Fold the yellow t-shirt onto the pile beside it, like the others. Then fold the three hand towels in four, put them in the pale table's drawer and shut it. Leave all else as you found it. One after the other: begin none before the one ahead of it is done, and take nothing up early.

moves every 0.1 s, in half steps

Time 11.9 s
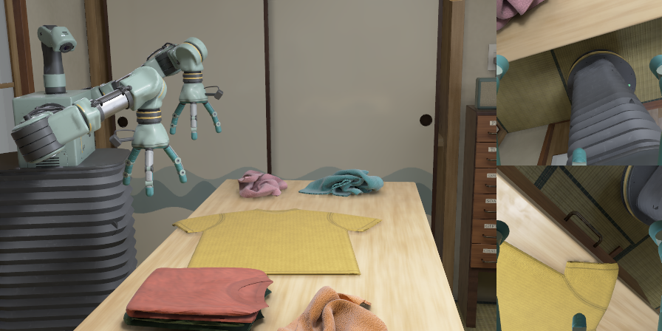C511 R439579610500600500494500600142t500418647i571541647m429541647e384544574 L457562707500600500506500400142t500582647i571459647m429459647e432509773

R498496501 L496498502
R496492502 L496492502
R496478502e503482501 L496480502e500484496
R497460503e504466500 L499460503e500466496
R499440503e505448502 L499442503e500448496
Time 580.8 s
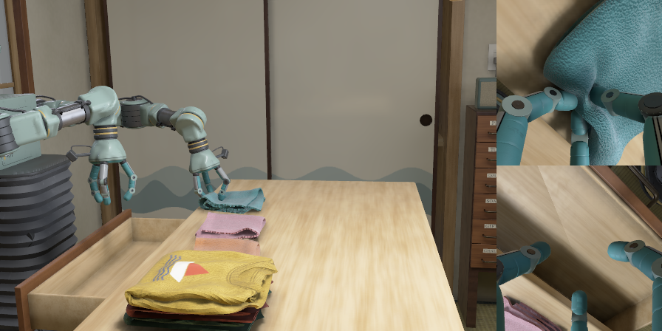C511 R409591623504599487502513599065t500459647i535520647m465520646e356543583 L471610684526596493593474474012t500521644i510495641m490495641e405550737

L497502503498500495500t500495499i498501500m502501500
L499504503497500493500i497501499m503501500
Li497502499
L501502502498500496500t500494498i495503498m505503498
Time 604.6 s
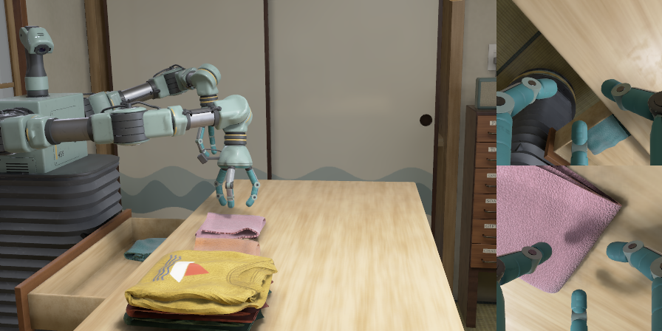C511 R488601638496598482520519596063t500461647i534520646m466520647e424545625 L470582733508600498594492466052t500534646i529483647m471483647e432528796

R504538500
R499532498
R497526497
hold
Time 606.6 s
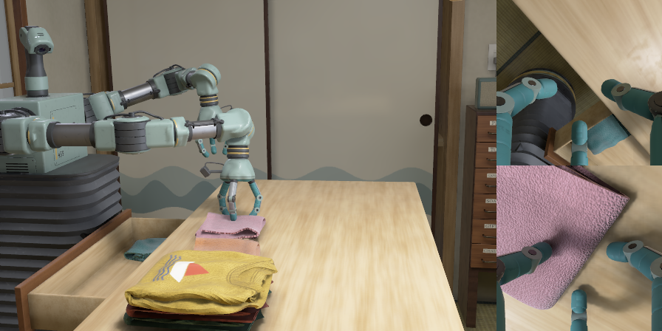C511 R489609638496598482522519596063t500461647i534520646m466520647e424550625 L470582732508600498594492466052t500534646i529483647m471483647e432528796

R496500500
hold
R495502498
Rm501500500
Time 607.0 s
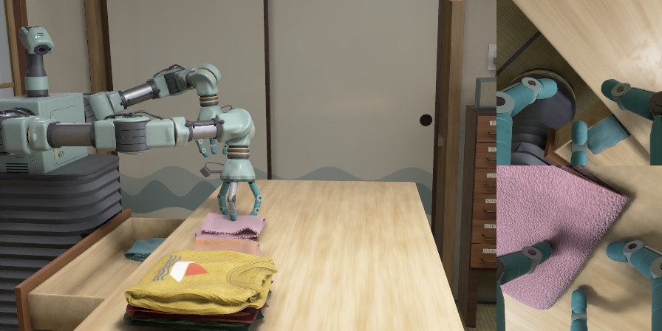C511 R489609638496598481522519596063t500460647i534520646m466520647e424551626 L470582732508600498594491466052t500534646i529483647m471483647e432528796

Rt500504499i495497499m506497498
R496498495498500501500t500503500i497499500m504498500
R496498495t500504499i495497499m505497499
R496498495496500500500t500511498i488493497m512493497
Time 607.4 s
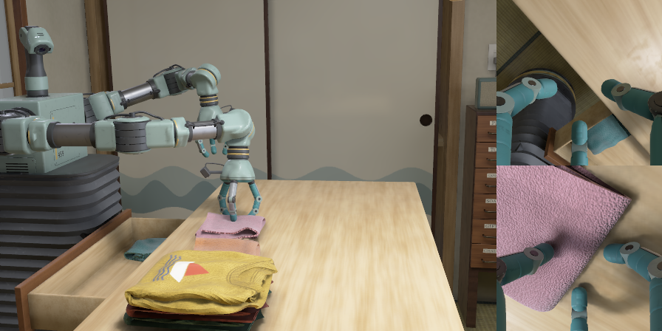C511 R489609638495598481522520596055t500463646i531518646m470517646e425551626 L470582732508600498594491466052t500534646i529483647m471483647e432528796

R495498494496500500500t500501500i499499500m501499500
R495498494496500500500t500507499i493496498m508495498
R495498494496500500500t500513496i485491494m515491494
R495498494496500500500t500520493i476486489m524486488
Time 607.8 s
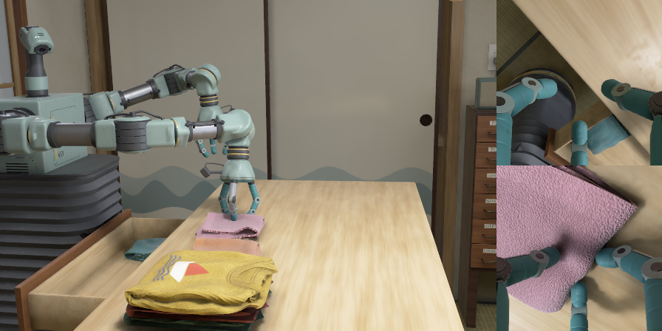C511 R489609637495597478522522595034t500472644i521512643m481511644e425550626 L470582732508600498594491466052t500534646i529483647m471483647e432528796

R494500496494500501500t500519493i479488490m521488489
R494500496495500502500t500511497i489494496m511494496
R494500496495500502500t500506499i494497499m507497499
R495500494495500502500t500504500i496498500m505498500
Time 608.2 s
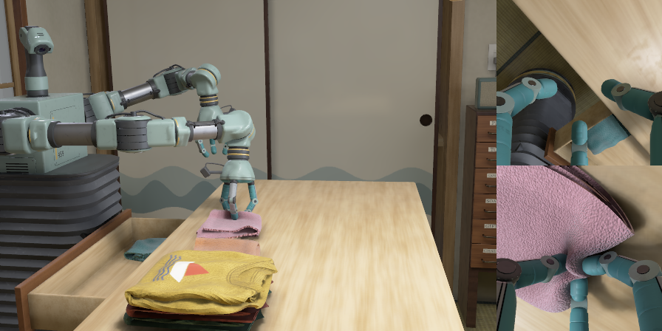C511 R489610636494597475522526594013t500482643i512506641m489506641e425550628 L470582733508600498594491466052t500534646i529483647m471483647e432528796

R495500494494500501500t500504500i497499500m504498500
R495500494492500501500m503498499
R495500494m503498499
R495500494t500505498i495497498m505497498
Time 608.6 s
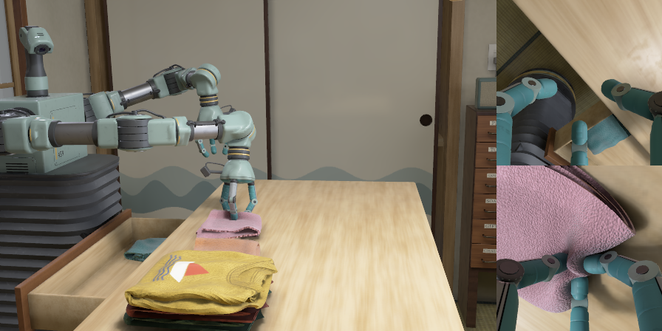C511 R489610636493595471521530593014t500482644i512507643m489507643e425550630 L470582733508600498594491466052t500534646i529483647m471483647e432528796

R494500492497500499500t500508497i492495496m508495496
Rt500510496i489494494m511493494
R494500492t500516492i481490488m518489488
R496498491500500500500t500517491i480489487m519488487
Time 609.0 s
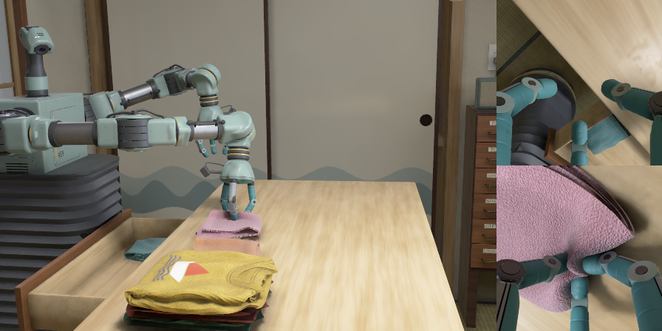C511 R488609635494595470521531593012t500483644i511506642m490506642e425550629 L470582733508600498594491466052t500534646i529483647m471483647e432528796

Rt500518491i480488487m520488486
hold
Ri479488486
R495500498t500518491m520487486
hold
Rm521487485
hold
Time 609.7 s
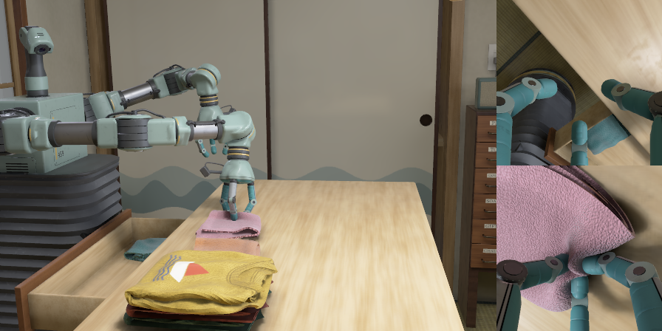C511 R488609634494595470521531593011t500484644i511506643m491506643e425550629 L470582732508600498594491466052t500534646i529483647m471483647e432528796

hold
R496494500
R496488502502500499500
R496480506503500497500
R496472511t500518490i478487485
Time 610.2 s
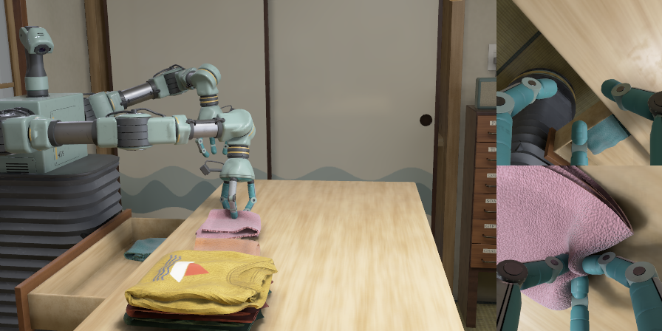C511 R488608635494595471522530593010t500484644i511506643m491506643e425549628 L470582732508600498594492466052t500534646i529483647m471483647e432528796

R495464513505498496500
R494456511504498494500
R491448509506496493500t500519490m522487484
R486442502505494491500
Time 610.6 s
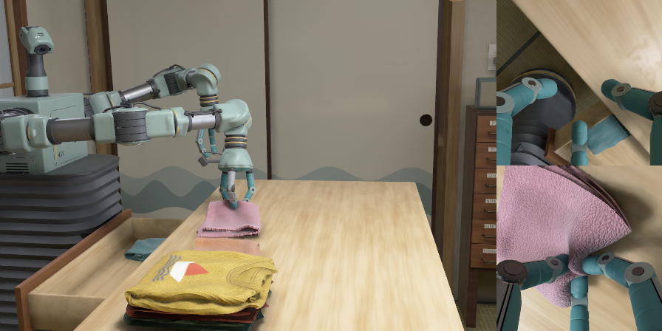C511 R488601637498596473521527594010t500485644i510506644m490506644e424545626 L470582733508600498594491466052t500534646i529483647m471483647e432528796

R479436496506492489500i478487484
R473428493508490488500
R467426491507490486500
R463424490508488488500
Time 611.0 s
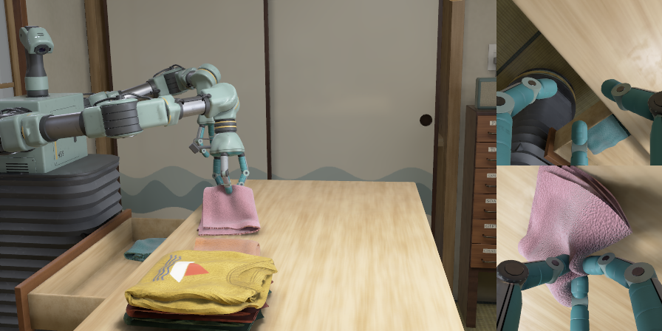C511 R485591637505597476518523596010t500485644i510507644m490506644e421539615 L470582732508600498594492466052t500534646i529483647m471483647e432528796

R458424490508482490500
R457420488510474493500m523486483
R454420486509468496500
R451424483509464496500
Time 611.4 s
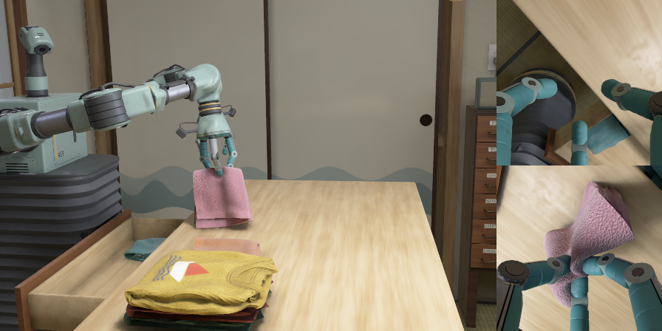C511 R478577635514598483504517598009t500486644i509507644m490506644e415532605 L470582732508600498594492466052t500534646i529483647m471483647e432528796

R450438481509464496500
R450456481508464499500
R452472482504462500500
R455484483502462504500
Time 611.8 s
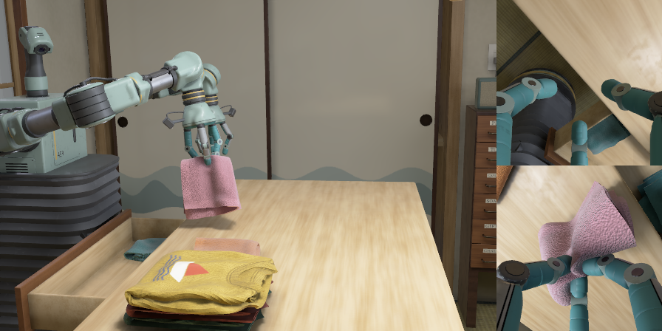C511 R470570632518598490484513598008t500486644i509507643m490506644e408529595 L470582732508600498594492466052t500534646i529483647m471483647e432528796

R458488484500460504500
R458492484498460505500
R459492483498460505500
R459494481498460505500
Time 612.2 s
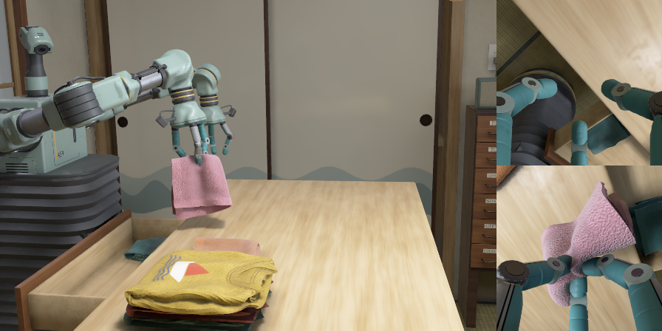C511 R464569630517598493462513591008t500486644i508507643m490505644e403528589 L470582732508600498594492466052t500534646i529483647m471483647e432528796

R459494483498460505500
R459494483498460505500
R458496484497460503500
R458496484499460503500
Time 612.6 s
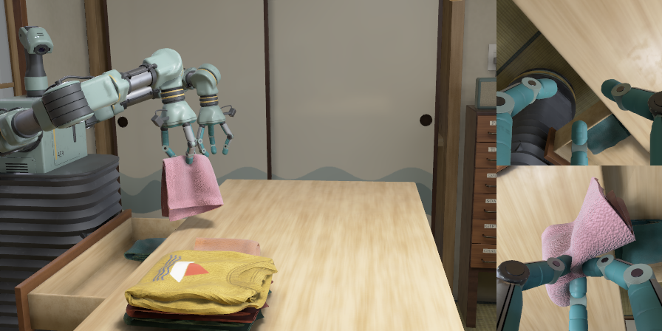C511 R457569627516599495441513580008t500486644i508507643m489505644e398527584 L470582732508600498594492466052t500534646i529483647m471483647e432528796

R456498485497460503500i480486484
R456496485498462505500
R455498487495462504500
R455498487495462504500t500518490
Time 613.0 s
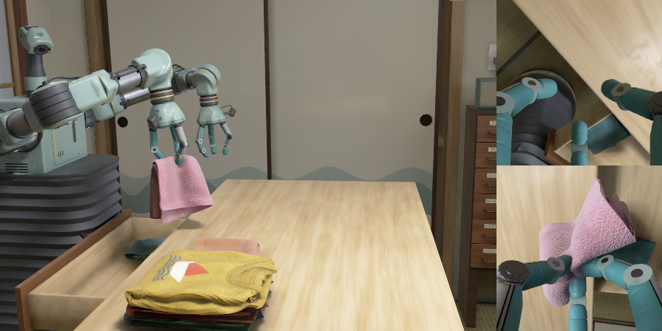C511 R450569624515599497425513565008t500486644i508507643m489504644e393527579 L470582732508600498594492466052t500534646i529483647m471483647e432528796

R454500490495460502500
R453500488495460504500
R452500491495460504500
R452500491495462504500
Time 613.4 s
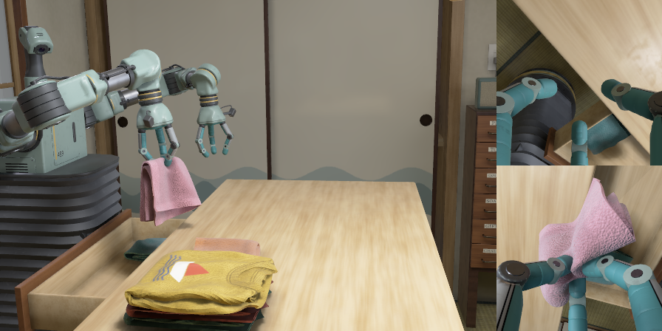C511 R443569623513599498412513546008t500487644i507508643m489504644e388526575 L470582732508600498594492466052t500534646i529483647m471483647e432528796

R455500492496464502500
R459500492496466502500
R464500492496470502500
R469500494497474503500
